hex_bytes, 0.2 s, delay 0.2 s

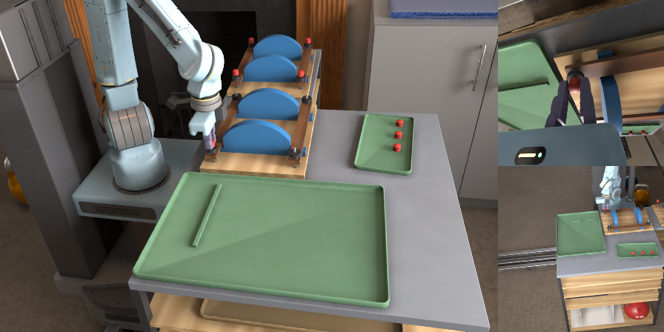R -128 579 936, 0 100 -1, 20 1 98, 17. Base. Camera 654, -4 58 82, 100 6 0

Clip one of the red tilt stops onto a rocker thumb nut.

7FF8007BA8038097FEFFD800800800
